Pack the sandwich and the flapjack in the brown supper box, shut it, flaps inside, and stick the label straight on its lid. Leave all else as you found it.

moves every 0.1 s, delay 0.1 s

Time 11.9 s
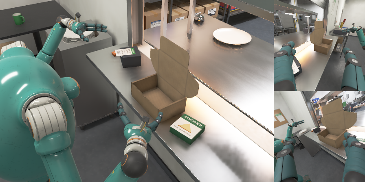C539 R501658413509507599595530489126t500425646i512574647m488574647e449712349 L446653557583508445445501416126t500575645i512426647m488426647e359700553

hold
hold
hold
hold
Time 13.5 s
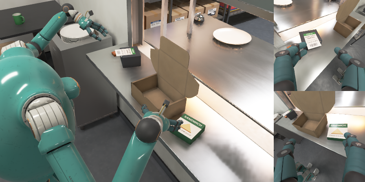C539 R523671420528558577585522452126t500425646i512574647m488574647e471690337 L450669585576561478480491403073t500548646i512458647m488458647e353676567

R521510509486507502500 L505513525503491515500t500491500
R521511509486507502500 L505514525503491515500t500496499i500506499m500506499
R520511508485506502500e526475509 L505514525504490515500i500501500m500501500e516482508
R520511508485506502500 L505514526504490515500t500494499i500505499m500505499e520484507
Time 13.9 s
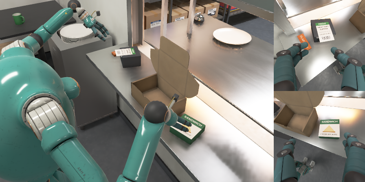C539 R533676424532574559579513440126t500425646i512574647m488574647e482678339 L452676596562578492495493400060t500540645i512463646m488463646e359667572

R520511509486507502500 L505514526503491515500t500499500i500499500m500499500
R520510508486507501500 L504513524503491515500
R516508506489505501500 L504511519503492512500
R511505504492503501500 L503508514503495509500
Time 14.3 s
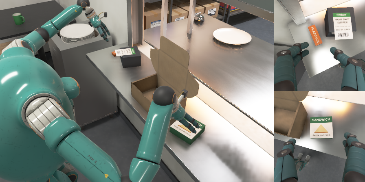C539 R541680427535585540573502431126t500425646i512574647m488574647e492669346 L454682607544590502509498400059t500539645i512463646m488463646e368661574

R505503502496502500500 L502504507i500499500m500499500
R501500501499501500500 L501500502501499501500
hold
R500500500
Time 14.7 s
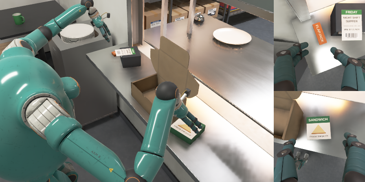C539 R543681427535587536571500430126t500425646i512574647m488574647e494668348 L454683609540591505511500401059t500539645i512462646m488462646e371660574

hold
hold
R503508504 L503509501500499500500
R506518509 L507520502500498500500
R510528515 L513532501499497500500
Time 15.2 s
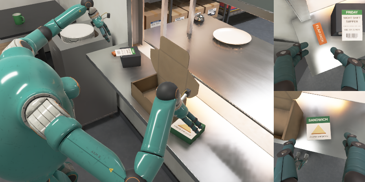C539 R544684428535587536571500430126t500425646i512574647m488574647e494670349 L455686609540591505512500401060t500539645i512462646m488462646e371662574

R513533518 L517537500500496500500
R514535517 L519539499500497500500
R514534515e499519514 L519536497e514519494
R511528512 L515528498e512516494
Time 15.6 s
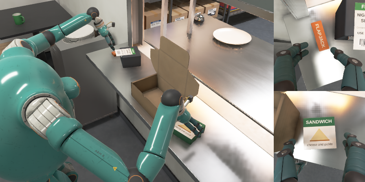C539 R549698435535587535571500430126t500425646i512574647m488574647e495677355 L462701609540592506517500401060t500539645i512462646m488462646e376669571

R507519508 L510521499
R504508504 L505509500
L501503500
R500501500
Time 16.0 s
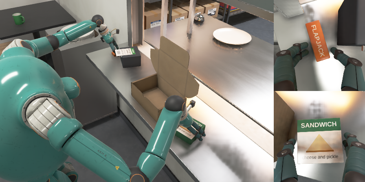C539 R552705438535587536571500430126t500425646i512574647m488574647e495680357 L466708608540591507517500401060t500539645i512462646m488462646e379671570

hold
Rt500504500i500496500m500496500 Lt500496500i500504500m500504500
Rt500505500i500495500m500495500 Lt500495500i500505500
Lt500495500m500505500
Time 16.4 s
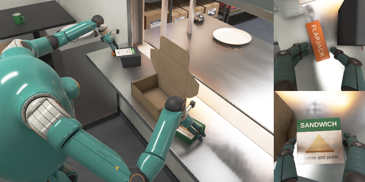C539 R552705438535587536571500430126t500427646i512571647m488571647e495680357 L466708608540591507517500401057t500538645i512464646m488463646e379671570

Rt500504500i500496500m500496500 Lt500495500i500505500
Rt500504500i500496500m500496500 Lt500495500i500505500
Ri500496500m500496500 Lt500495500i500505500m500505500
Rt500503500i500496500m500496500 Lt500495500i500505500m500504501
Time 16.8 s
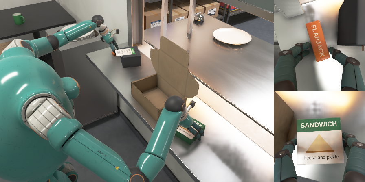C539 R552705438535587536571500430115t500433646i512566647m488566647e495680357 L466708608540591507517501401048t500532645i512469646m488465646e379671570

Rt500503500i500496500m500496500 Lt500501500i500499500m500504501
Ri500496500m500496500 Lt500501500m500505501
Rt500503500i500496500m500496500 Lm500505500
Rt500502500i500501500m500501500 Lm500505500
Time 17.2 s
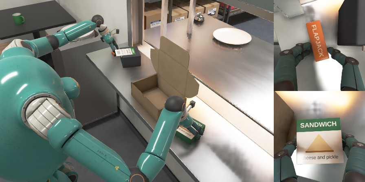C539 R552705438535587536571500430108t500436646i512562647m488562647e495680357 L466708609540591507517501401046t500532646i512469647m488468647e379671570

Rt500504501i500498500m500498500 Lm500506500
Rt500509502i500493501m500493501
Rt500513502i500489501m500489501 Lm500505500
Rt500513502 Lm500505500
Rt500514501i500488501m500488501 Lm500505500
Lm500505500
Lm500505500
Lm500505500
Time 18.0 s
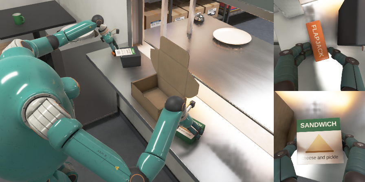C539 R552705438535587536571500430104t500438646i512560647m488560647e495680357 L466708608540591507517501401043t500532646i512469647m488475647e379671570

Lm500505500
Lm500505500
Lm500505500
Lm500506500
Lt500496499i500503500m500503499
Lt500491498i500506499m500506498
Lt500486496i500510498m500509497
